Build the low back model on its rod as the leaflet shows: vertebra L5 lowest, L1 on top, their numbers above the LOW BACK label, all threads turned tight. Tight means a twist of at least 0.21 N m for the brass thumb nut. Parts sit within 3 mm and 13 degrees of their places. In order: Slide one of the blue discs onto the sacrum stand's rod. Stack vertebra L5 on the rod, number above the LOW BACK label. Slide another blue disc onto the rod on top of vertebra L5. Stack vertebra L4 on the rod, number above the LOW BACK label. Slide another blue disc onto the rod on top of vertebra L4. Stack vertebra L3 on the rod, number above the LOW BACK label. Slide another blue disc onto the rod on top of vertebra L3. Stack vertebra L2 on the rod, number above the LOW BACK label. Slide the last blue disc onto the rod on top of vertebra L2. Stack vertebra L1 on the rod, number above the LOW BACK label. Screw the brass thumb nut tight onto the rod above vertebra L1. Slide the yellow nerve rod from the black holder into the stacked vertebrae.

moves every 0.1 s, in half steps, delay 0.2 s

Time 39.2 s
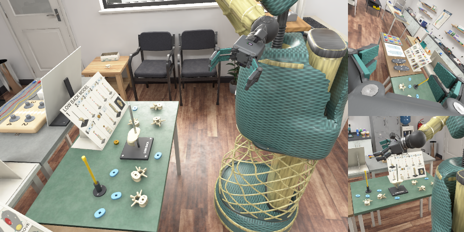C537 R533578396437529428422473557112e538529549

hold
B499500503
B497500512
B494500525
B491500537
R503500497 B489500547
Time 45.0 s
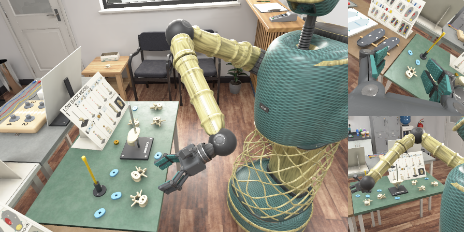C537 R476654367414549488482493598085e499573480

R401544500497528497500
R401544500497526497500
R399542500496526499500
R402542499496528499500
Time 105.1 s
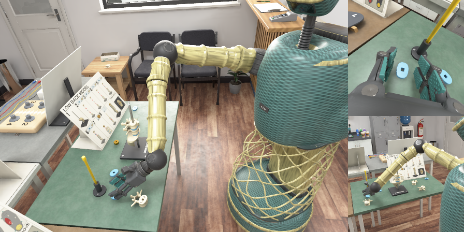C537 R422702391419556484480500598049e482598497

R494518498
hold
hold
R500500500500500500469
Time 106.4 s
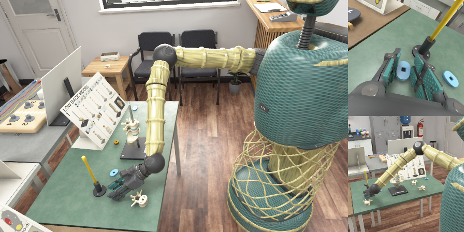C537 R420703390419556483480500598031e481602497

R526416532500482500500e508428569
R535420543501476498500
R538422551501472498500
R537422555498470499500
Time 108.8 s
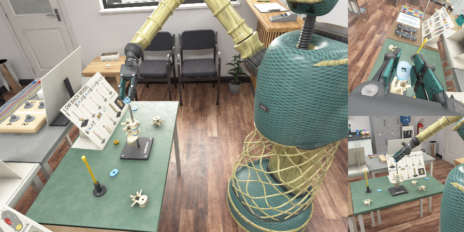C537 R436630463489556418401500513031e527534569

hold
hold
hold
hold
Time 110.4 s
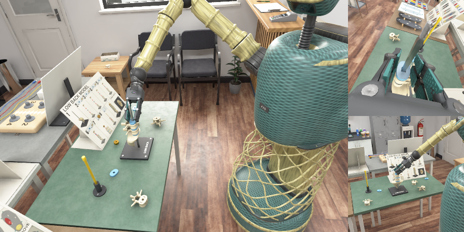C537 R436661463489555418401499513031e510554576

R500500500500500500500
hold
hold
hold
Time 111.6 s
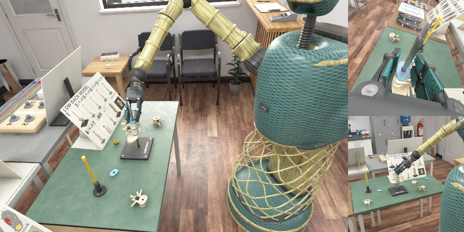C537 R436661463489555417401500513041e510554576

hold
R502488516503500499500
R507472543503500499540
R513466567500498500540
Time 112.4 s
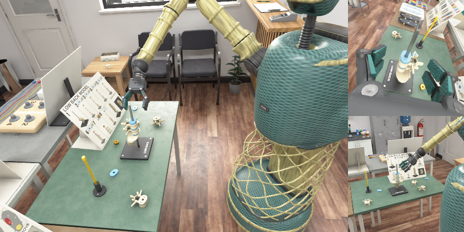C537 R439655478490556418401500512095e518549583

R526558583503492499500
R526558583503492499500
R527560581504492500500
R527558581504492500500
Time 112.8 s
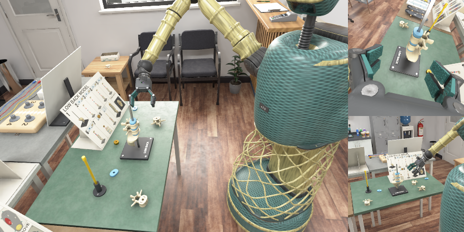C537 R445667497494558419400500507101e522552593

R527558581504492500500
R526558583504494500500
R526558583504494500500
R522560560504494500500
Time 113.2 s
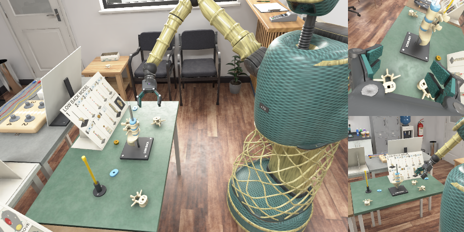C537 R451679515498560420400499502101e524558602

R516562525
R509548505503498499500
R503520499
hold
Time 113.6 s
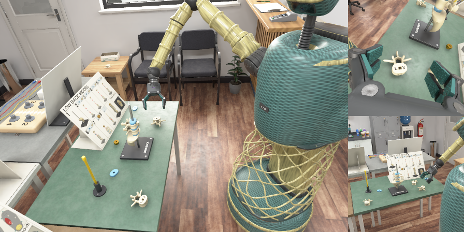C537 R455691526501561421400500499101e523565608

hold
R503502499500500500464
R505520493500498500500
R506538485500496500500
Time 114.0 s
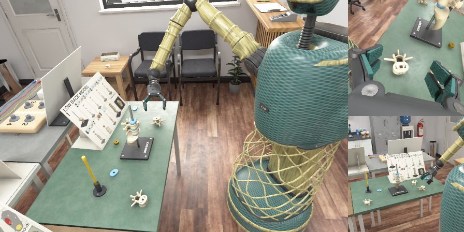C537 R455694526501562421400500498100e522566608

R505546482
R503542482
R504536484
R502528488
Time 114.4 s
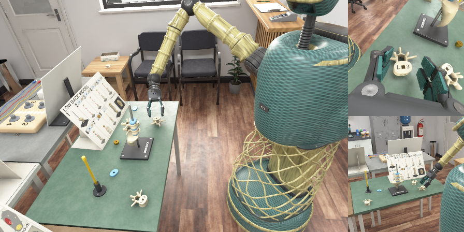C537 R456702522503562421400500496065e518571608

R500514494
hold
R503498499
R503500499500500500469
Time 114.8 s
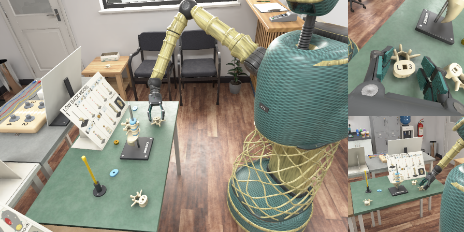C537 R456707520503561421400500496065e514577608

R501500498
hold
hold
hold
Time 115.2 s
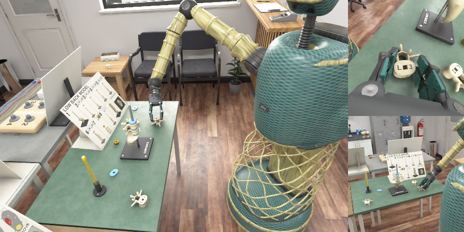C537 R456707520503561421400500496045e514577608

hold
R500470500
R501440498
R506420485502508501500
R512418470502520501500
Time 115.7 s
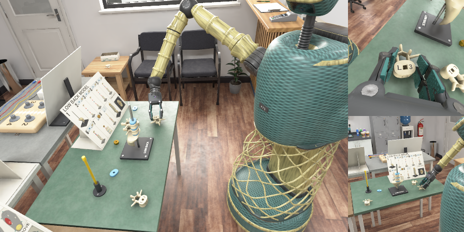C537 R456705520503561421400500497045e515575608

R517428457500530500500
R518442453498534499500
R519450451500536500500
R519452450500536500500
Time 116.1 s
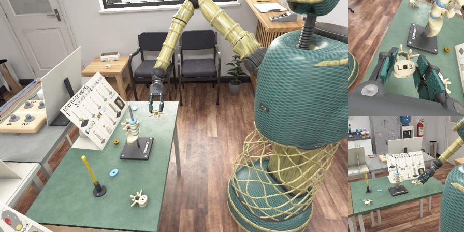C537 R459687513489562422401500514045e525562608

R520450448500538500500
R519450450500538500500
R516452453500536500500
R514452452500536500500e501574552
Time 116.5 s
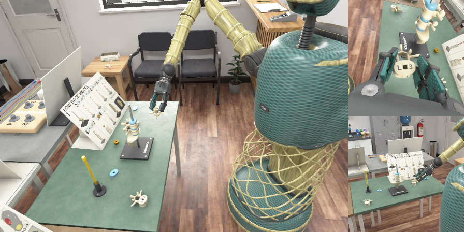C537 R462676502467562429409500542045e534562617

R514452452500538500500e484572535
R512454453499538502500e470554512
R508454456499536502500
R508454456499536502500
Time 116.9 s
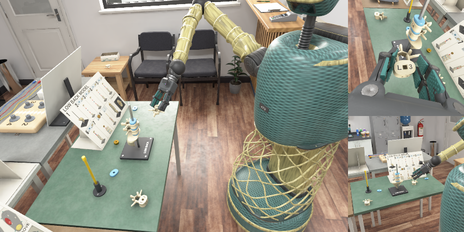C537 R465665492449563441425500566045e535575626

R507454453499538502500
R505456455500538500500
R502458456500536500500
R502456456500536500500
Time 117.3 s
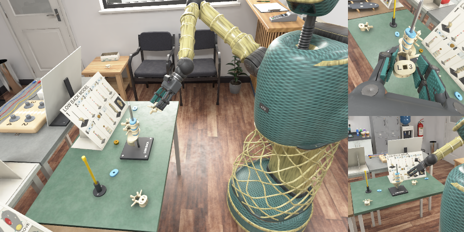C537 R467655482434562458447500585045e526572617

R499456457502538501500
R497458458502538501500
R495460457499538502500
R492460460499538502500
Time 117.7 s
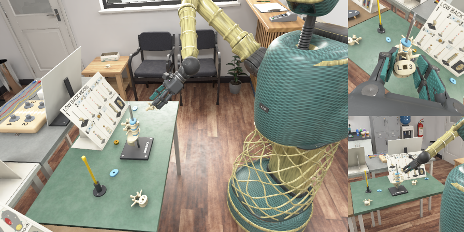C537 R467646473425562479473500596045e519555594

R489462462502536501500
R487460461502536501500
R485462462500538500500
R482464463500538500500
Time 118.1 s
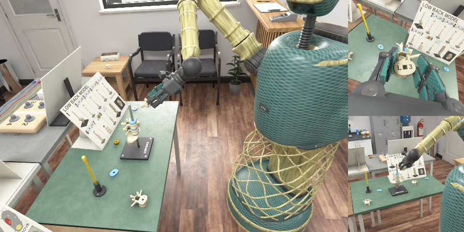C537 R465638464421562501501500600045e518542570

R478466463502538501500
R476468467502536501500
R474478473500530500500
R475490482499524502500
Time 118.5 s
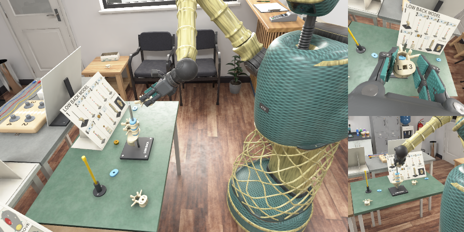C537 R460630456425562524530500595045e518535548

R482500491499514502500
hold
hold
hold
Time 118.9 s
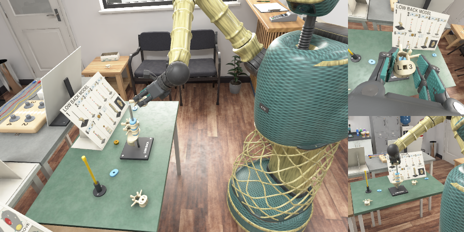C537 R455628453430562535544500590045e517535537

R479498511
R455498521
R440500528
R435502530
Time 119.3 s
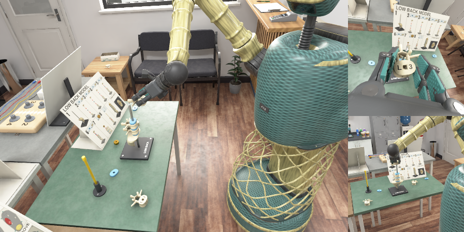C537 R452628454429562535544500590045e517535537

R435502529
R443506525
R466510517
R490516505
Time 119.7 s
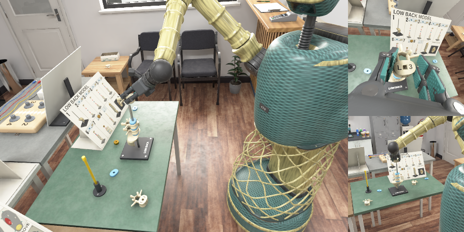C537 R438628461430562535544500590045e513539543

R501514498
R503512499
R502508501
hold
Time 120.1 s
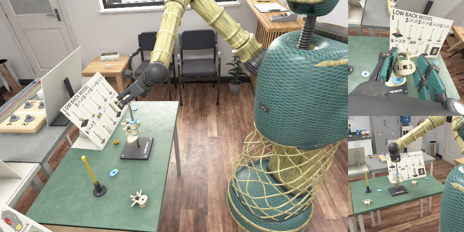C537 R435631462429561535544500590045e511541544

hold
hold
R502516501
R502536501
R500560500
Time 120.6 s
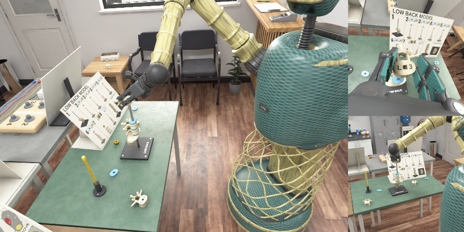C537 R435632462429562534544500590045e511541544

R501576498
R501586498
R500584500
R500560500
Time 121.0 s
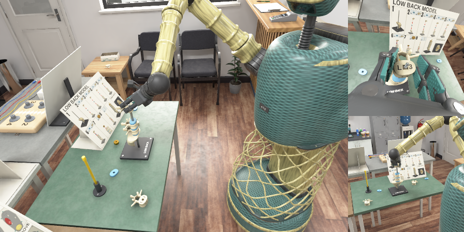C537 R436644462429562535544500590045e507546540

R500530500
R502510501
hold
hold
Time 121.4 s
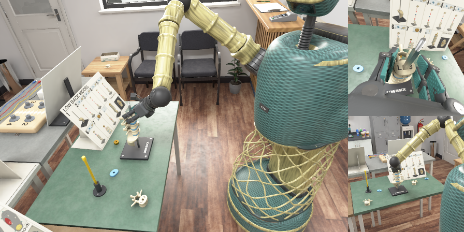C537 R436658462429562534544500590045e502551536

R500500500500500500500
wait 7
R500500500500500500517
hold
hold
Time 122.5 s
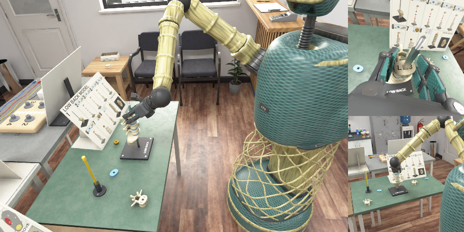C537 R436658462429561534544501590045e502551536

hold
hold
R516488491
R540470479501500498523
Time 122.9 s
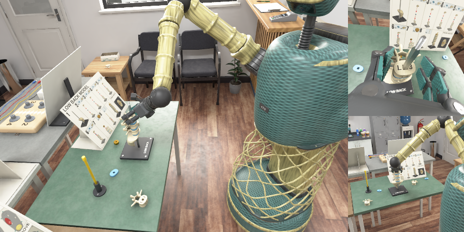C537 R436658463429561534544501590062e502551536

R554466461503498499500
R554480444502496501500
R534510429501496503500
R507542421501492503500
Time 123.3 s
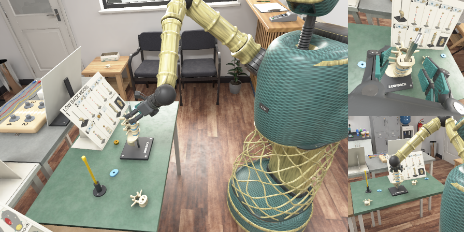C537 R443653458429562534543500590082e504548534

R489560418501490503500
R478564423499490502500
R467564429499490502500
R456566436501488503500
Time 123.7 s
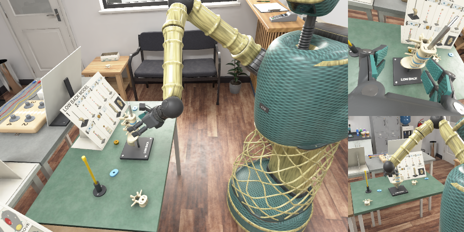C537 R446660441426560531538500592085e502552517

R444566444500488504500
R435564451499488504500
R427562461499488502500
R422562470499488502500
